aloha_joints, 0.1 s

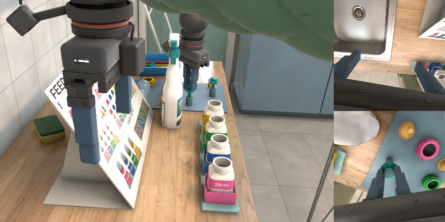R joints 76 44 -101 119 -110 77 -149, 610 -120 990, 0 0 -100, 75 -67 0, 21. L joints 68 81 -67 115 87 -92 34, 633 526 1207, 0 0 -100, 0 -100 0, 110. Torso joints 886. Base. Camera 492 874 1430, 17 -86 -48, -98 -20 2
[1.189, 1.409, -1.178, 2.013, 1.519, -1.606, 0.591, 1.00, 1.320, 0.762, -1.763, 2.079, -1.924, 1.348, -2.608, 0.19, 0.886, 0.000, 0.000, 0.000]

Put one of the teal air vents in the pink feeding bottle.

[1.189, 1.409, -1.178, 2.014, 1.519, -1.606, 0.591, 1.00, 1.346, 0.768, -1.754, 2.096, -1.896, 1.366, -2.605, 0.14, 0.886, 0.000, 0.000, 0.000]
